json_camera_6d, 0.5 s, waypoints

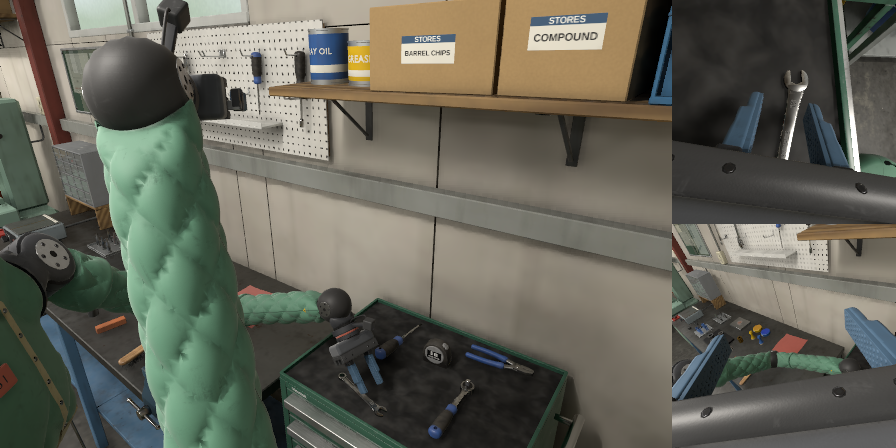R -188 -159 591, -7 -20 98, 100 -7 6, 110. L 84 390 1077, 42 89 -19, -79 26 -55, 40. Camera 824, -4 -92 -39
{"right": {"position": [-0.188, -0.159, 0.591], "rotation": [-0.060, -0.977, -0.204, 0.995, -0.074, 0.061], "gripper": 0.110}, "left": {"position": [0.084, 0.390, 1.077], "rotation": [0.439, -0.384, -0.812, -0.793, 0.260, -0.551], "gripper": 0.040}}

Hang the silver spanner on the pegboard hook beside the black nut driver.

{"right": {"position": [-0.188, -0.159, 0.591], "rotation": [-0.061, -0.977, -0.204, 0.995, -0.075, 0.060], "gripper": 0.110}, "left": {"position": [0.086, 0.424, 1.068], "rotation": [0.430, -0.382, -0.818, -0.802, 0.256, -0.540], "gripper": 0.040}}
